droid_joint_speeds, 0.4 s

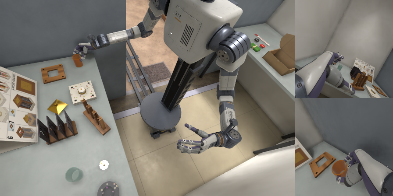R joints -11 28 12 97 -4 -36 103, 530 -493 65, 76 21 -62, 26 -97 0, 33, tips 15 13 124, 15 79 125, 6 43 72, -10 40 64, -21 39 58. L joints -23 14 44 113 116 -62 -13, 384 360 256, 43 -88 -19, -85 -34 -40, 96, tips 15 12 123, 21 -106 124, 4 -106 125, -13 -107 122, -28 -104 102. Torso joints 788. Base. Camera 689 373 855, -40 -35 -85, -79 60 12

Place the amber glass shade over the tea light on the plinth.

[0.00, 0.04, -0.01, 0.19, 0.04, -0.18, -0.01, 0.82, 0.000, 0.012, -0.002, 0.000, -0.011, -0.001, 0.000, 0.000, -0.006, 0.000, 0.000, -0.007, 0.001, 0.002, -0.006, 0.00, 0.00, 0.00, 0.00, 0.00, 0.00, 0.00, 0.00, 0.000, 0.000, 0.000, 0.000, 0.000, 0.000, 0.000, 0.000, 0.000, 0.000, 0.000, 0.000, 0.000, 0.000, 0.000, 0.000, 0.000, 0.000, 0.000]
